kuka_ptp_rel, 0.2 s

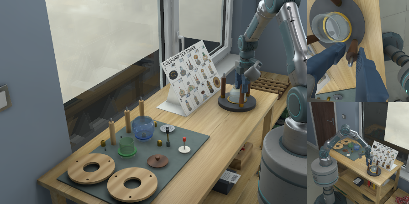R joints 45 37 102 0 40 -106, 422 -392 123, 0 0 -100, -87 49 -1, 31. Torso joints 205. Base. Camera -190 1222 946, 52 -72 -46, -82 -57 -4

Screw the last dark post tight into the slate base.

PTP_REL {A1 0.53, A2 0.42, A3 -0.79, A4 0.43, A5 0.44, A6 -25.60}
